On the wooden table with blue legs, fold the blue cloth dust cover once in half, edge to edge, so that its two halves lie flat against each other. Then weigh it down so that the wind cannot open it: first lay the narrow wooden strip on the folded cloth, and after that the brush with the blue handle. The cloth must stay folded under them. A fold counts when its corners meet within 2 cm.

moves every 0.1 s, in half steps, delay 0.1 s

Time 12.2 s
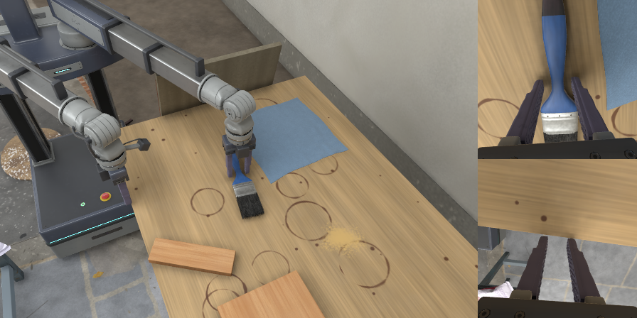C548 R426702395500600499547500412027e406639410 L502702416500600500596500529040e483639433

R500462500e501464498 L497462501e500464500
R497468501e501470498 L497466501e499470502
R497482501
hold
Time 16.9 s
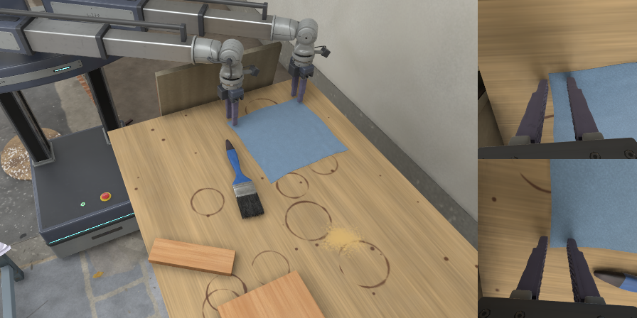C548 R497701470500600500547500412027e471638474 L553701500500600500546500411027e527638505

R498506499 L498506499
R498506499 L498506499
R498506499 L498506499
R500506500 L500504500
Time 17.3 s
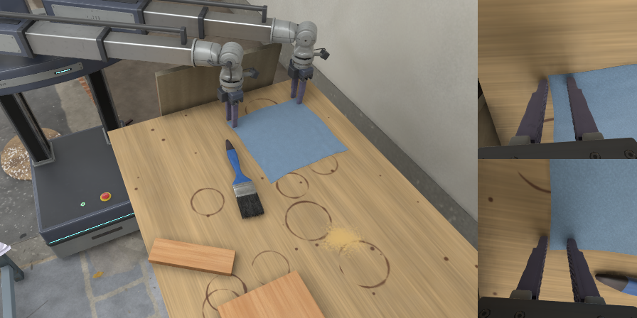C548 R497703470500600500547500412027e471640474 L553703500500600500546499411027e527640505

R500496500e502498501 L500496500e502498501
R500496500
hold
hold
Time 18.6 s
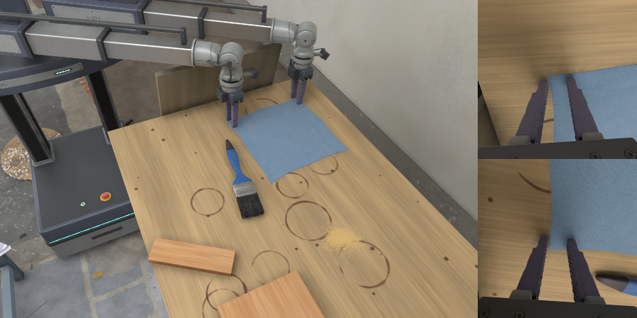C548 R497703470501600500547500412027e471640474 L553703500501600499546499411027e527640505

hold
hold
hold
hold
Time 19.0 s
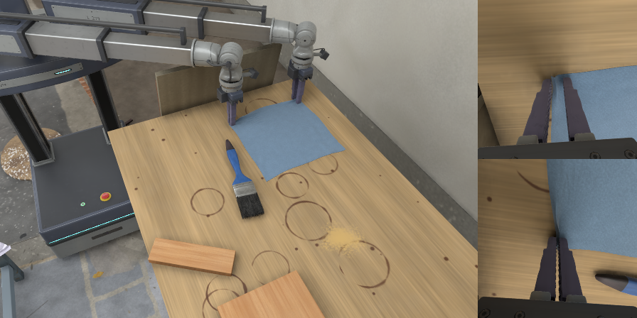C548 R497703470501600500547499412002e471640474 L553703500501600499546498411012e527640505

hold
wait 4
R500496500 L500496500
R500484500e501484498 L500484500e503484499
R498464499e501468498 L500464500e503468499
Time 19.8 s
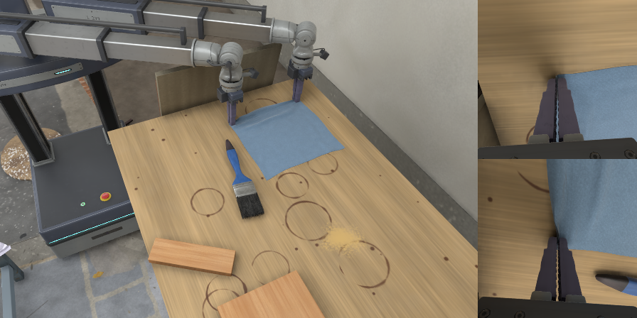C548 R497703470501600500547500412002e471640474 L553703500501600499546499411002e527640505

R496446499e501454498 L498446499e503454499
R496438499e500450500 L496436499e503450499
R498440499e502452501 L498438499e503452499
R498446499e502452501 L498444499e503452499
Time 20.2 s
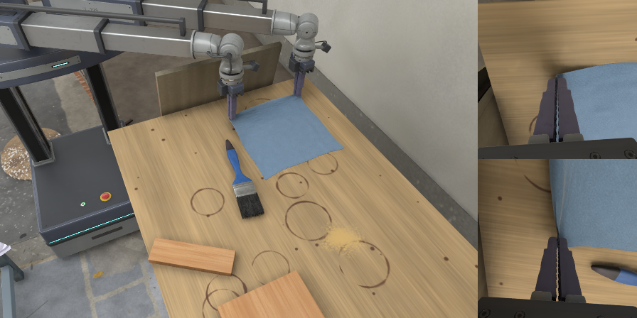C548 R497695470501600500547500412002e471632474 L553695500501600499546499411002e527632505

R498458499e502462501 L498458499e504462499
hold
hold
L500498500
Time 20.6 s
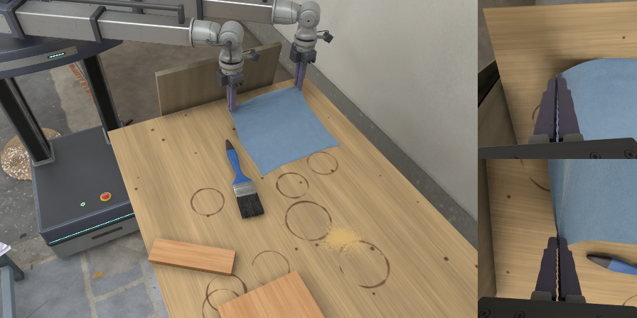C548 R497688470501600500547500412002e471625474 L553688500501600499546499411002e527625505

hold
hold
R492496510507500505500 L492494510507500505500
R486494521514500507500 L487494523516500508500
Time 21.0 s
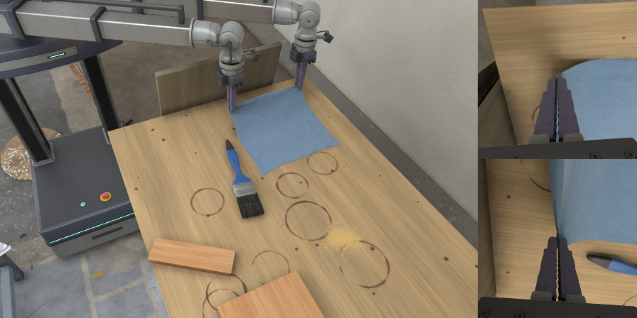C548 R497688470500600501547500412002e471625474 L553688500500600500546499411002e527625505

R482492532521500512500 L482492532524500511500
R478490537525500513500 L478488537527500514500
R477486541529500515500 L477484541529500515500
R478482539529500515500 L478482539529500515500
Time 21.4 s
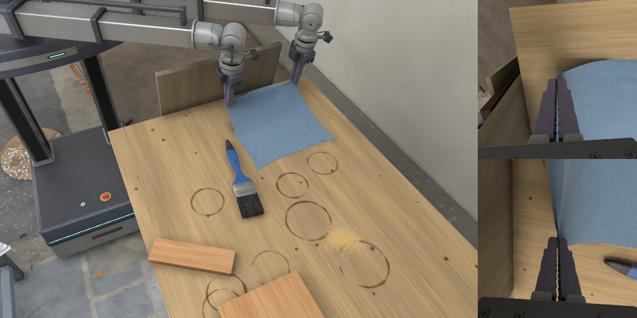C548 R493687477492598515546517413002e473625472 L549687507492598516546517413002e529625502

R482482534523500513500 L480480531523500513500
R486484522516500508500 L488484521516500508500
R499494496504500499500 L501494496505500498500
R515504465491502488500 L515504465493502489500
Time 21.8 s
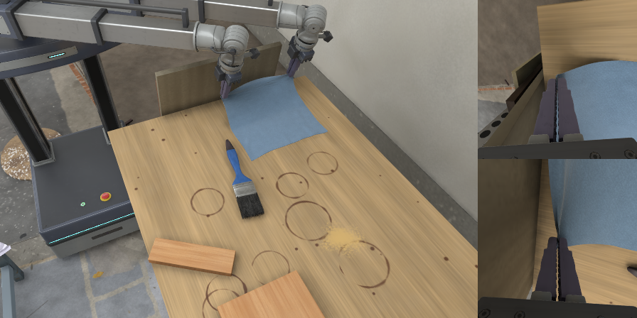C548 R490684483485594529544533417002e474625469 L546685512485595529544533416002e530625500

R525510441482502479500 L526510439484504479500
R530510428478502473500 L533508427478504473500
R534506423477504470500 L535506421477502470500
R536502424477504470500 L535500421477502470500
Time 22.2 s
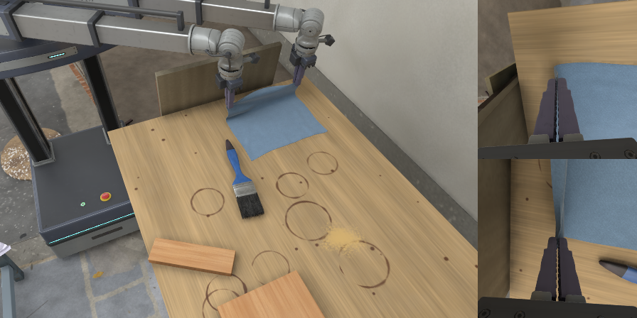C548 R496687471500598518547516413002e471625465 L552687500500598518546516413002e528625495

R536496424477504470500 L537496422477504470500
R535492421477504470500 L537492422475504470500
R534486423477504470500 L535486421475504470500
R533482427476504472500 L534480423477504470500
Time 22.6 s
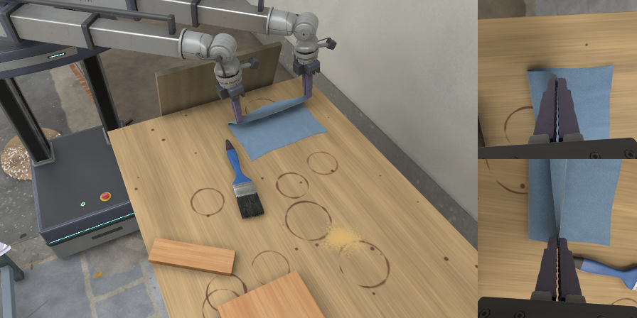C548 R503687455520598502545493411002e466625460 L560687484520598502545493411002e523625491

R527478437481502476500 L529478436481502476500
R519480452485502482500 L521480452485502482500
R510486472491502488500 L510486472
R503492491
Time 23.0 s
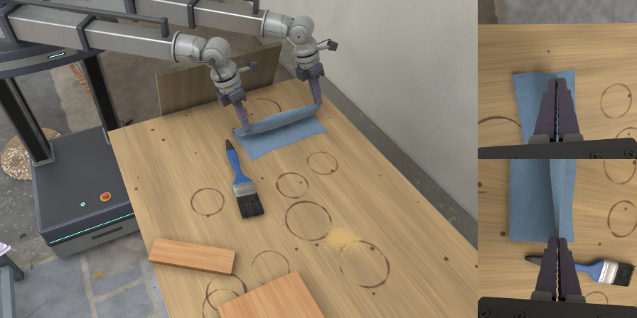C548 R509683443535593490541475412002e463625456 L565684472535593490541475412002e520625487

L500496500499500497500
L499496502
hold
hold
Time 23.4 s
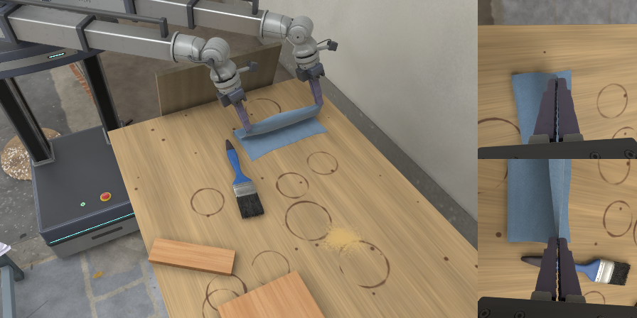C548 R509683443536593489540474412002e462625456 L566683472536593489541474412002e519625486

hold
R496498501
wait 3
R498500499 L498500499
R498512499e501516503 L498512499e502516501
R498530499e501532503 L498530499e504532499
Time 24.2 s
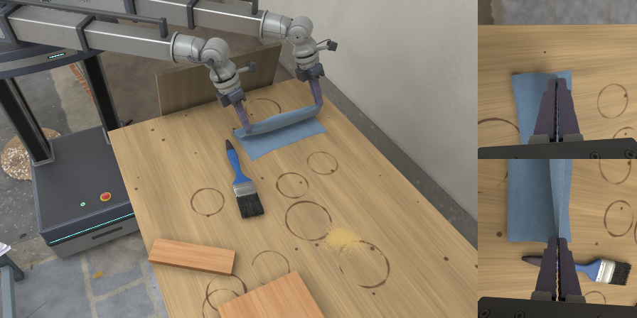C548 R509684443536593489540474412002e462625456 L565684472536593489540474412002e519625486

R498546499e504544501 L498546499e506544500
R498554499e506548500 L498554499e509548499
R498556499e506548500 L500556500e509548499
R498550499499500497500e504546501 L500550500e504546499
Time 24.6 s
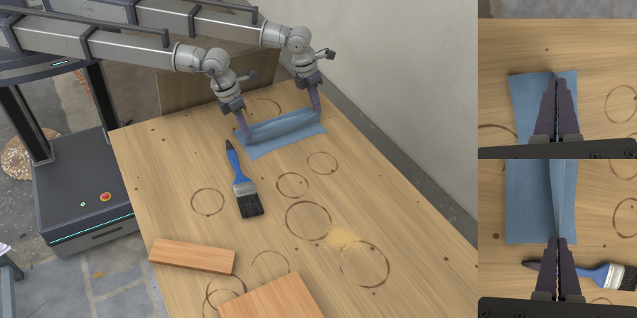C548 R509692443535593489540475412002e462633456 L565692472535593489541475412002e519633486

R497538501e494546504 L498538499e497546503
R497520501e494528504 L497520501e495528502
hold
hold
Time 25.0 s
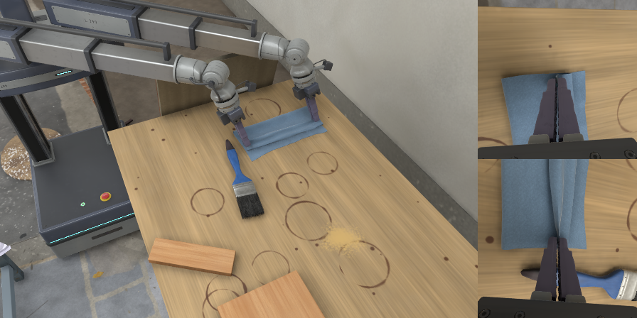C548 R509700443536593489540474412002e461642456 L565700472536593489540474412002e519642486

R498496499
hold
hold
R510496478 L507496479
R519496458498498499500 L519496460
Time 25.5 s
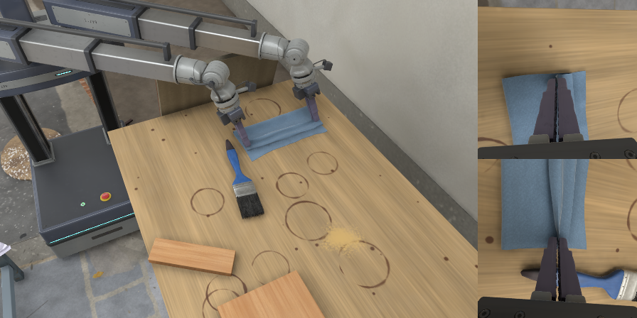C548 R509700443536593489540474412002e462642456 L565700472536593489540474412002e519642486

R522498451 L521496452
R519498460500498500528 L516496461498498499528
R509496476 L508496477
R503496491
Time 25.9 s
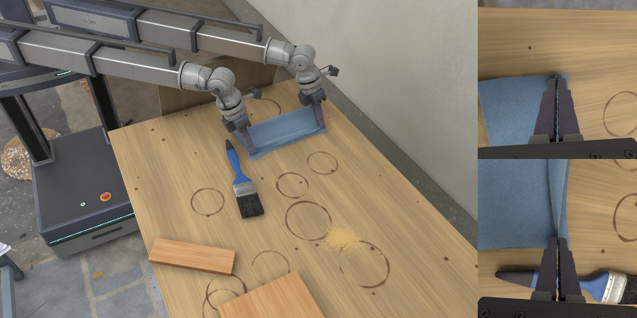C548 R513700435536593489541474413002e466642449 L569700464536593489541474412002e523642479

L500496500500500500500
hold
R497496501
hold
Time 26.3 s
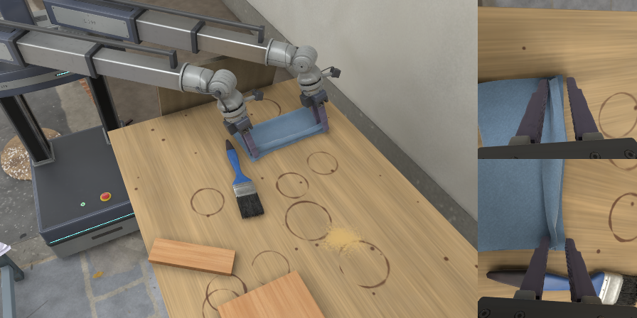C548 R513700434536593489541474413027e467642448 L570700463536593489541474413030e524642478

hold
R499496497 L499494497
R504496489 L504494489
R510496478 L508496477
R515498471 L513496471
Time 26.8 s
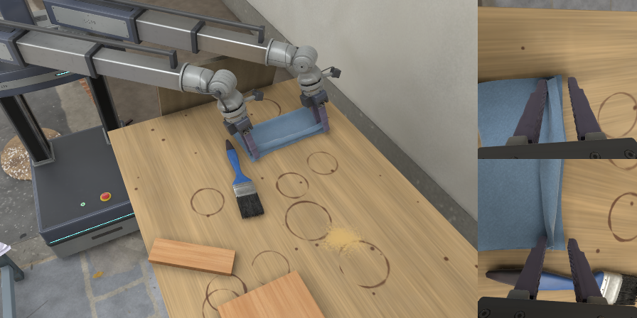C548 R514700433536593489541474413030e467642447 L570700462536593489541474413030e524642478

R515498469 L513496469
R513496471 L513496471
R509496474 L511496474
R505496485 L507494486
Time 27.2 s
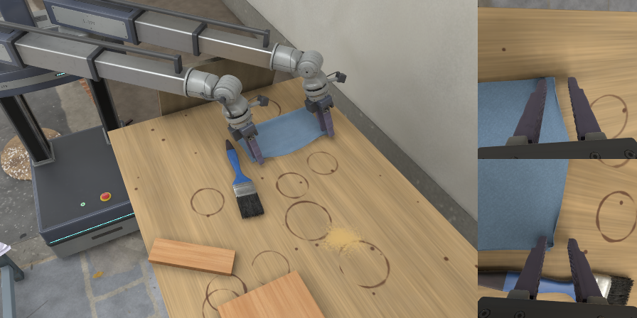C548 R517700427536593489541474413030e470642442 L573700456536593489541474413030e527642472

R502496494 L502494494
hold
hold
R498492499 L497490501
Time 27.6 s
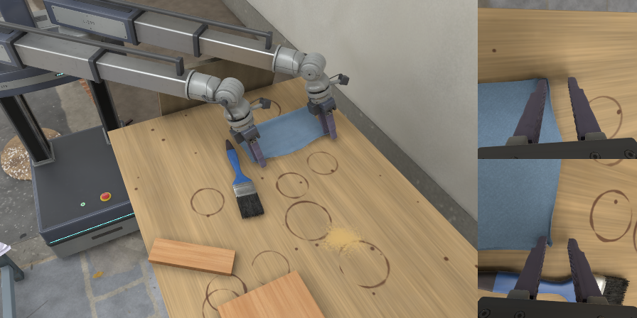C548 R518700425536593489541474413030e471642440 L574700454536593489541474413030e528642470

R498478499e501482503 L497478501e501482503
R497462501e501466503 L497460501e501466503
R497452501e501456503 L498450499e502456501
R497454501e503458503 L498454499e502458501
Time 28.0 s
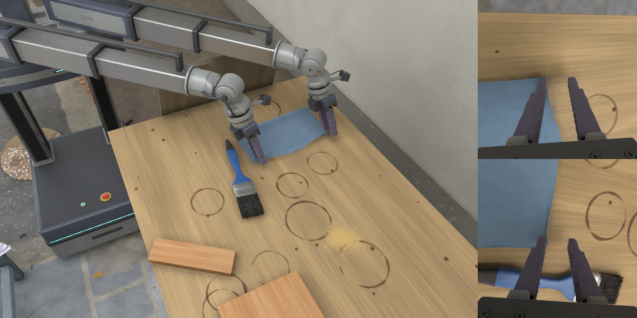C548 R518696425536593489541474413030e471638440 L574696454536593489541474413030e528638471

R498470499e504474501 L498470499e502474501
hold
hold
hold
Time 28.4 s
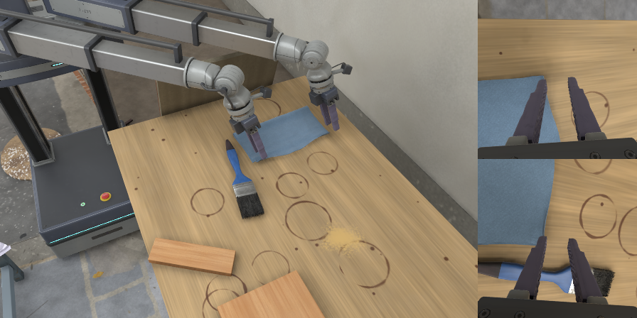C548 R518691425536593489541474413030e471633440 L574691454536593489541474413030e528633470

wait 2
R469498491501500503500 L475496476502504501540
R438500482502500507500 L447500447505510504540
R408502471502500507500 L420500420508514507540
R395502467503500510500 L409502410508516507540
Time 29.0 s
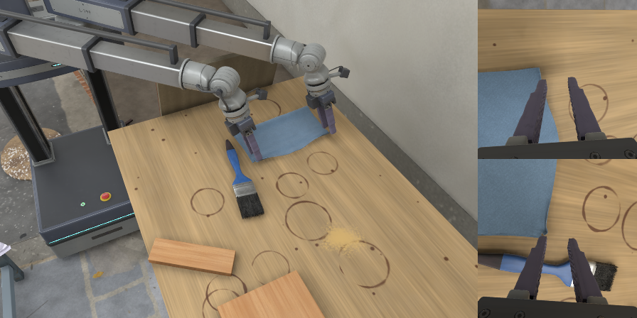C548 R512692423534593489542475413030e467633438 L569692449534593489539476411033e525633466

R386504463503500510500 L402504401508516507539
R386504463503500510500 L402504401507518509500
R388504464502500511500 L404504402507518509500
R388502464502500511500 L403502403507518509500
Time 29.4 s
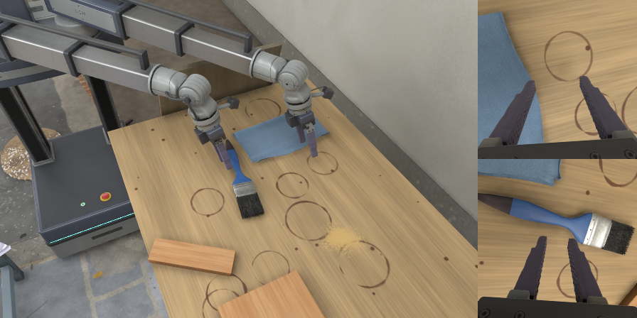C548 R490693416528596491543479412030e450633432 L551693430528596491529483406069e511633448

R388502464504500512500 L402502401507518509500
R386502463505500510500 L402502401507518509500
R388502464503500510500 L403502403507516509500
R386502463502500511500 L402502401506518508500
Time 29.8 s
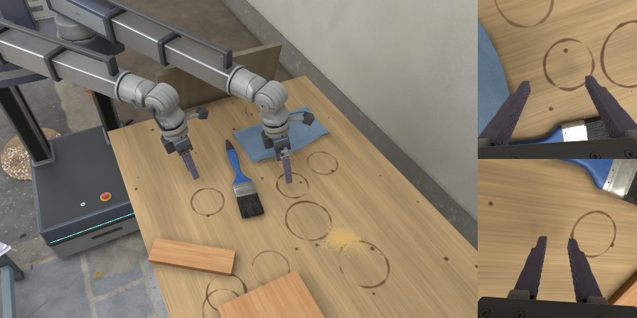C548 R468694409521598494545485412030e433633424 L531694410521598494518490402080e498633430

R388502464502500511500 L402500401505518510500
R388502464502500511500 L402500401505518510500
R385500465503500510500 L404500402505518510500
R387500466503500510500 L403500403505518510500
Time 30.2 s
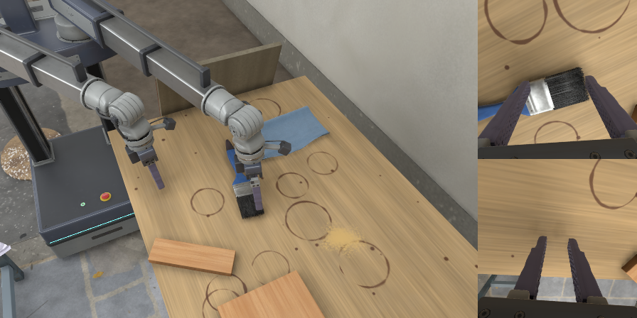C548 R445695401514599496546490412030e415633418 L512695389514599496506495400080e485633411

R388500464502500511500 L403498403505518510500
R388500464502500511500 L403498403503518510500
R386500463504500512500 L402498401503518510500
R389498466505500510500 L405498404503518510500
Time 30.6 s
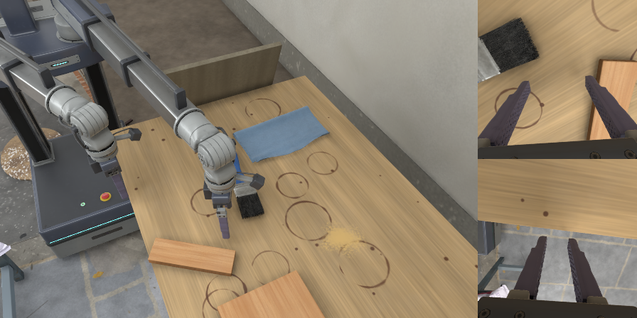C548 R422695394507600498547495412030e399633411 L492695370507600498494498400080e473633391

R406498471503500510500 L419498418504514508500
R429498479 L439498440502510507500
R462498488501500504500 L465498468501506504500
R484498496
